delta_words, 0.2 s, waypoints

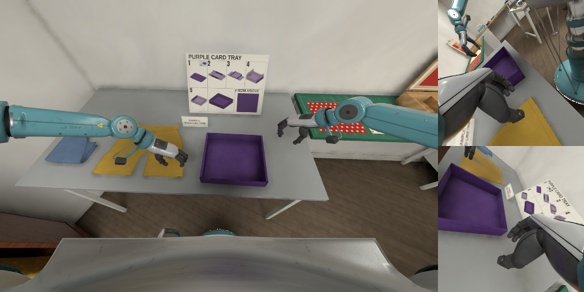R 283 469 369, 0 100 0, -75 0 66, 47, tips 15 16 125, 21 78 126, 4 79 126. L -180 514 275, -1 100 0, -100 -1 -1, 47, tips 15 -16 124, 21 -78 125, 4 -78 125. Base. Head 0 55. Camera 602, 0 82 57, 100 0 0

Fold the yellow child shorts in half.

R right 0 open 1t500500500i500500500m500500500 L right 17 near 3 cw 1t500500500i500500500m500500500 B505508510
